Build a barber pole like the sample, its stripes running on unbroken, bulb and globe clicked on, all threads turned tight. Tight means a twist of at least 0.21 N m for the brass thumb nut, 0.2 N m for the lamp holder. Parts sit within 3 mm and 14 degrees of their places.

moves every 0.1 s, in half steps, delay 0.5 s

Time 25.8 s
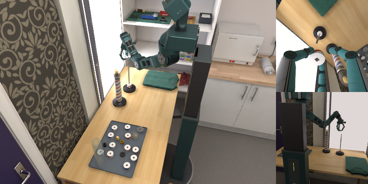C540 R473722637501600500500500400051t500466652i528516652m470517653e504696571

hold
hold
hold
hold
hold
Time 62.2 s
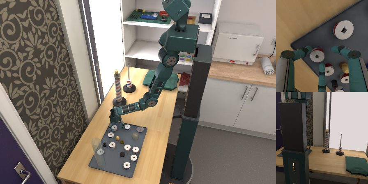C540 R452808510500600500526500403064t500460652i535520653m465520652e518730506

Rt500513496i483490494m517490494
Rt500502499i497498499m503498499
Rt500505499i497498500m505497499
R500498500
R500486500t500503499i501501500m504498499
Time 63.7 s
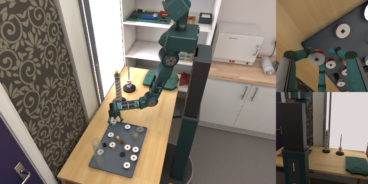C540 R450795516500600501522500402049t500466652i526515652m470517653e519730508

R478412560502508502500m500499500
R478410560502508502500
R480410562502508502500
R482410562504508502500
R484412562504506504500t500500499
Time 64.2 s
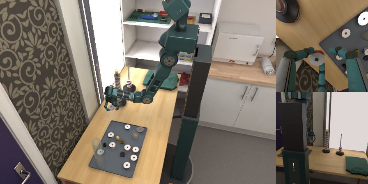C540 R445772533501600502511502401051t500466652i528516652m470517652e511727512

R488414562502506504500
R492414566502506502500t500501500m502499500
R496414570502508502500t500504500i496497499m506496499
R500418574502508502500t500508499i491495498m510494497
R505426580502508502500t500508498
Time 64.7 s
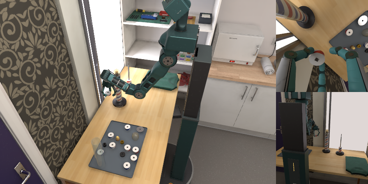C540 R440748549499600504503504400051t500466652i528516652m470518652e499721519

R511436586500510500500t500505499i497498499m506496498
R521450592500512498500t500504499i502501500m504497498
R527462596500512498500t500503499i504502501m503498499
R535476600498514498500t500502499i504502501m502498499
R541490600498516498500i504502501m502498499
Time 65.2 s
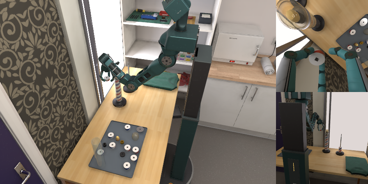C540 R438725567497600505497505400047t500466652i524514651m471517652e487710530

R547502598498516498500t500501500m501499500
R549510596496516498500i502501501
R553518592496516498500i502501501m501499500
R557522590498516500500
R561526586500516500500
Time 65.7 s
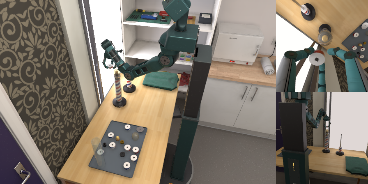C540 R443713592499600505486504401047t500466652i524514651m471517652e484699546

R563528582500516500500m501499500
R564532574500516502500
R562532566500514502500
R548528548500510502500t500501500
R532522530500508500500
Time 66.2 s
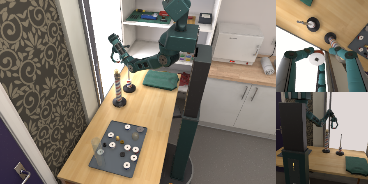C540 R457716617501600501472501404050t500466653i527516652m470517653e491694561

R520520518502506500500
R512516510
R506510504
hold
hold
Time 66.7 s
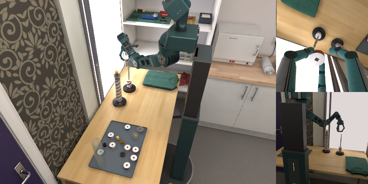C540 R473724636500600499459500409050t500466653i527516652m470517653e501693571

hold
hold
hold
hold
R498508500500502500500
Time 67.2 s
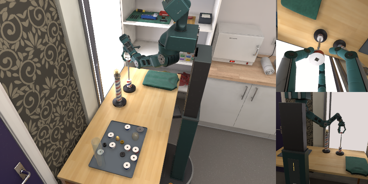C540 R476728639500600500457500410051t500466653i527516652m470517653e503693572

R498516500498504498500
R498520500
R498524500
R500536500
R500546500
R500548500
R500546500
R500542500
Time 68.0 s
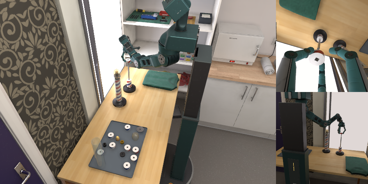C540 R476730639501600499455500410051t500466653i527516652m470517653e502693571

R500538500502500502500
R500528498510500506500
R502522496518500512500
R502522494526500518500
R504524494532500520500
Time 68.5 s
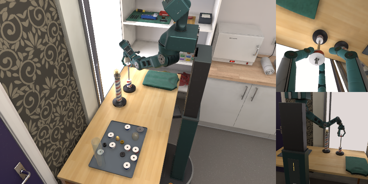C540 R476742639501600499456500410051t500466653i527516652m470517653e504696570

R504526496534500520500
R502526496532500520500
R502524496524500516500
R500526498518500512500
R500546500510500508500
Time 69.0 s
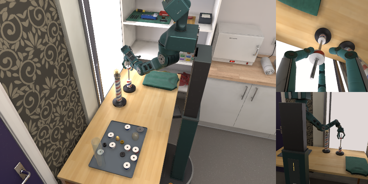C540 R476750639493599511455507411050t500466653i527516652m470517653e508706563

R500568500
R500586500
R500594500
R500586498
R500570498
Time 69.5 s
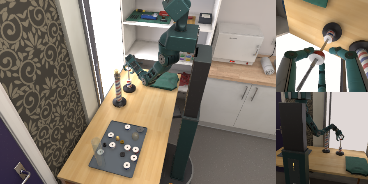C540 R476756639478591535453521414051t500466653i527516652m470517653e517720550

R500548500
R500528500m501499500
R500512500t500501500m500499500
Rt500499500m499500500
Rt500498500i501501500m499501500
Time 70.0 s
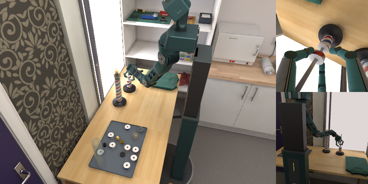C540 R476778639476590536453522415051t500466653i527516652m470517653e518721549

Rt500497500i502501500m498501500
Rt500497500i503502500m497502500
Rt500495500i506504500m496503500
Rt500497499
hold
R502500498i502501500
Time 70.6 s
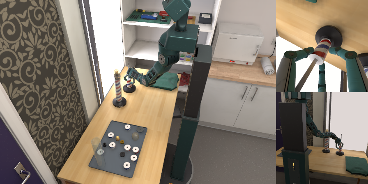C540 R476785639476590536453522415052t500464653i528516652m469518653e517720550

R506498492500500498500
R510496480
R520504454500498494500
R530512428498496490500
R531520408496494486500
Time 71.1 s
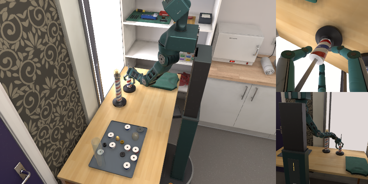C540 R476785639476590536453522415064t500460652i534520652m465520653e517720550

R523522402496494486500
R513522398494492488500
R505520396494490488500
R501518396492488490500
R499518396492488492500
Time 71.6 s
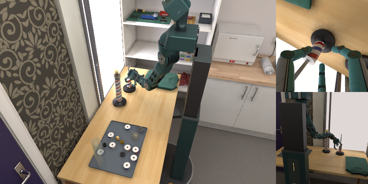C540 R480786630480591535455523414064t500460652i535520652m465520653e522725541

R495516396492488492500
R493514396492486492500
R493512396490484492500
R493514396490484492500
R491514396490484494500
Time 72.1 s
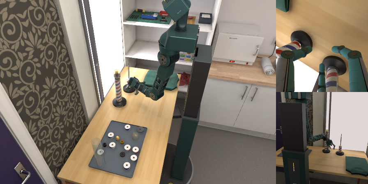C540 R484791602488595530465524410064t500460652i535520652m465520653e531732523

R491514396490484494500
R491514396488484494500
R491514396488482494500
R491514396488482494500
R493514394488482494500
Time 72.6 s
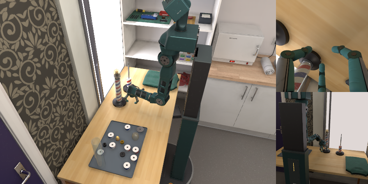C540 R482795574492597522478520404064t500460652i535520652m465520653e540734513

R493512394488482494500
R493512396488482494500
R493512400488484496500
R493512408488486496500
R494510430490488496500
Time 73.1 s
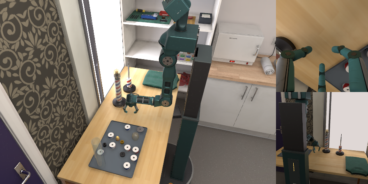C540 R480798546495599513495512401064t500460652i535520652m465520653e547734510

R494510452494492498500
R498514470496496498500
R498516482496498500500
R498510492498498500500
hold
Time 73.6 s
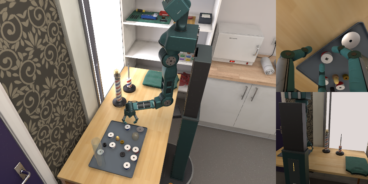C540 R479802519499600503510504401064t500460652i535520652m465520653e546734512

hold
hold
hold
hold
hold
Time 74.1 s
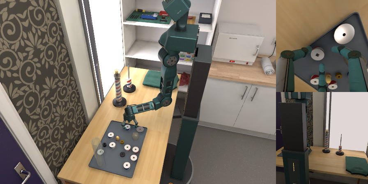C540 R479805511500600500515500401064t500460652i535520652m465520653e544734511

R498512500
R498524500498500500500
R498526500
R500520500t500502500i498499500m503498499
R500512500500498500500t500504500i496498500m505497499
Rt500504500i496498500
Rt500504500i497498500m503498500
Rt500499500i499500500m501500500
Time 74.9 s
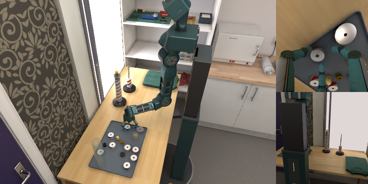C540 R478807511500600500515500401064t500460652i535520652m465520653e543734511

Rt500507498i490494497m510494497
Rt500502500i499499500m501500500
Rt500506499i493496498m507496498
R500496500t500511497i489493496m514492495
R500486500t500511497i487493495m515491494
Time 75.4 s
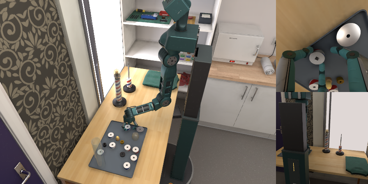C540 R478810511500600500516500401055t500464652i531518652m469518652e542734511

R500472506i494496498m512493496
R504456532502508500500t500508498i502501501m508495498
R506444560502514498500t500506499i506504503m505497499
R505440580502518498500t500504499i507504503m504497499
R507442590502520498500t500503499i506503502m504498499
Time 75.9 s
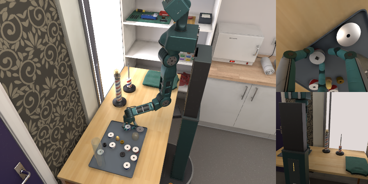C540 R478810511500600499516499401044t500466652i522513650m473516651e542734511

R507444592502522498500t500502500i504503502m503498500
R507442592502522498500i503502501m502499500
R507442592502522498500t500502500i503501501
R509442592504520498500m502499499
R511440592504520498500
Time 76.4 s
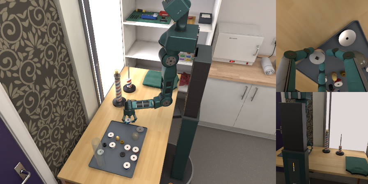C540 R479798522501600500507500400044t500466652i521512650m472516652e545734511

R511440590502520498500t500501499i501501500
R511440590502518498500
R513442590502516500500t500501500
R513442590502516500500m501499500
R509440590502516498500
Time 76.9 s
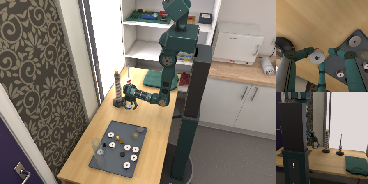C540 R481783547502600500488501401048t500465653i526515652m471516653e541734512

R505438590500514498500
R501438590500512500500
R499436588500510500500
R495436588500508500500
R491434586500508500500
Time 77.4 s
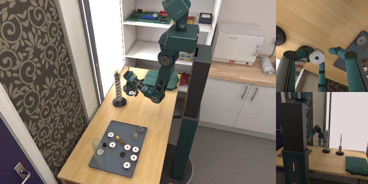C540 R485767571502600501471501404050t500464653i527515652m471516652e530732520

R489434586500506500500
R487434586500504500500
R483436588500504502500
R481438588502504502500
R479442588502504502500
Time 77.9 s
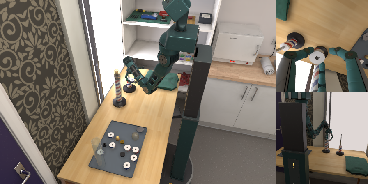C540 R485750595503600500461501408050t500465653i527515652m471517653e517725538

R479452588502504502500
R479464582
R482480564502500502500
R486494542504500504500
R492506526
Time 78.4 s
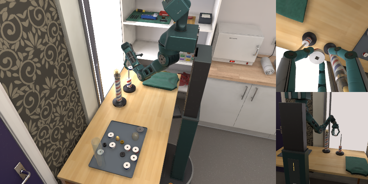C540 R482733618502600499457500410050t500465653i527515652m471517653e507710558

R494510516
R496508506
hold
hold
hold
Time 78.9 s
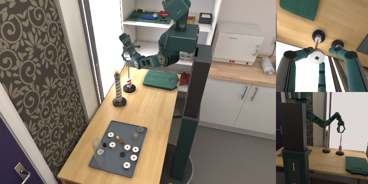C540 R477725637501600499456500410050t500465653i527515652m471517653e503694571

hold
hold
R500500500
hold
hold
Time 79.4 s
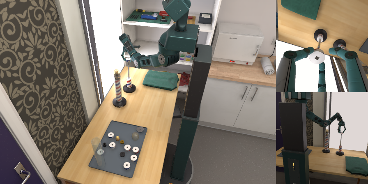C540 R476727639500600500455500410050t500465653i527515652m471517653e502693572

R498504500498504500500
R498508502496506498500
R498514502496504498500
R498520502
R498532500
R500540500
R500546498
R500548500
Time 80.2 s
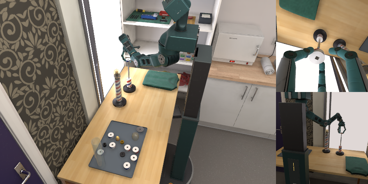C540 R476728639501600499453499412050t500465653i527515652m471517653e502692572

R500546500
R500538500
R500528500506500502500
R502522498512500506500
R502522496520500514500
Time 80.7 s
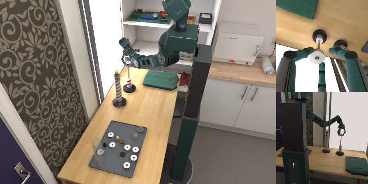C540 R475738639501600498453499412050t500465653i527515652m471517653e502693571

R504524496528500518500
R504526494530500520500
R502526494532500520500
R502524498530500518500i501500500
R502526498524500516500
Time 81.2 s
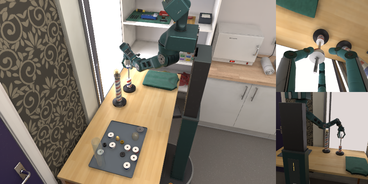C540 R475747639498600504453502412050t500465653i527515652m471517653e504698568

R500534498516500510500
R500548498508500506500
R500570500
R500586502
R500584500
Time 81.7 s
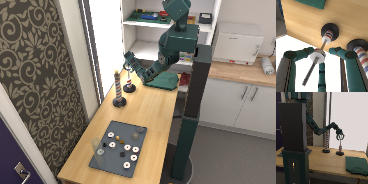C540 R475753639481593530451517414050t500465653i527516652m471517653e514716554

R500568500
R500546498
R500528498
R500512500t500501500m501500500
Rt500499500m499500500
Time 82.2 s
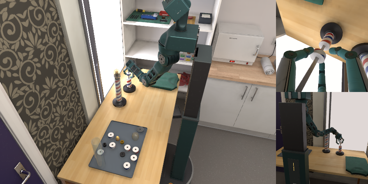C540 R475770639477591535451520415050t500465653i527516652m471517653e517720549

Rt500498500i501501500m499501500
Rt500498500i502501500m498501500
Rt500497500i503502500m497501500
Rt500496500i506503500m495503500
Rt500497500
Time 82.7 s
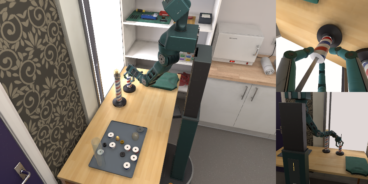C540 R475779639477591535451520415050t500465653i527516652m471517653e517720550

hold
R502500498i502501501
R506498490500500498500
R514498476
R524508448498502494500
R533518422496504490500
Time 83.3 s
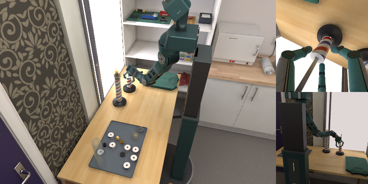C540 R475779639477591535451520415063t500459653i533519652m466520653e517720550

R533524404494504490500
R527526398492504490500
R517526396492504490500
R509524394490502492500
R501522394490500494500
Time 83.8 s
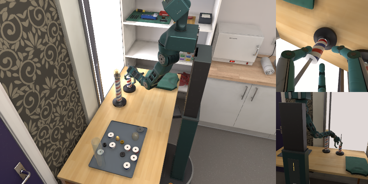C540 R479780631480592534450521416064t500459653i535520653m465520653e520723545

R493520394490498496500
R487518392488498496500
R481518392486496496500
R477516394488494496500
R477516396488494498500
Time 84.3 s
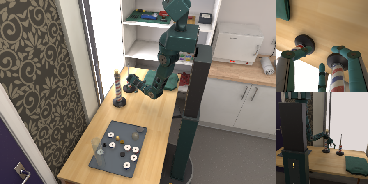C540 R485786604489595528450519416064t500459653i535520653m465520653e528731527

R479516394488494498500
R477514394488492498500
R479512392488490496500
R479512392488490496500
R481512392488490496500
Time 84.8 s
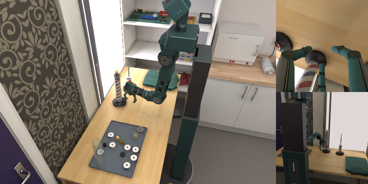C540 R481791575492598519453513413064t500459653i535520653m465520653e534733517

R481512392488490498500
R481510392490488498500t500501500
R481510390490488498500
R481510390490488498500
R479508390492488500500
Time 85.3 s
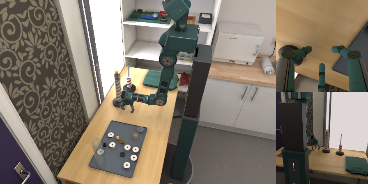C540 R476794546494599510460507409064t500459653i535520653m465520653e537734512

R479506390492486502500
R477506390492486504500
R479506392492488504500
R481504390492490504500
R487504390492492504500
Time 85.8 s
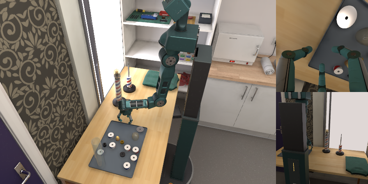C540 R471797517495600502470501405064t500460653i535520653m465520653e534733510

R493504390492494504500
R501502390490494502500
R509502390
R523504394494500500500
R535506398496502498500
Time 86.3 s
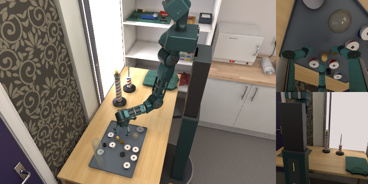C540 R466799488492600496480495402064t500460653i535520653m465520653e527732503

R553506406498504494500
R565506416502506490500
R572510434506508490500
R570512450510510490500
R558512468508508492500
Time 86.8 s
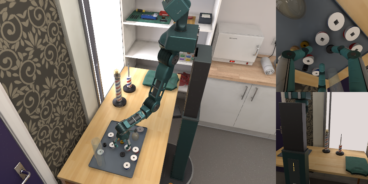C540 R469800459490599491483489402064t500460653i535520653m465520653e520728491

R540510482506506494500
R526512494504502496500
R516512498504502496500
hold
hold
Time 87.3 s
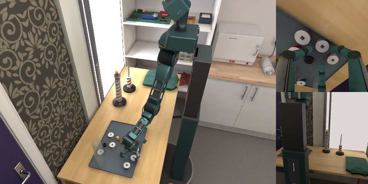C540 R486802441497600497476496403064t500460653i535520653m465520653e519723478

R500500500
hold
hold
hold
hold
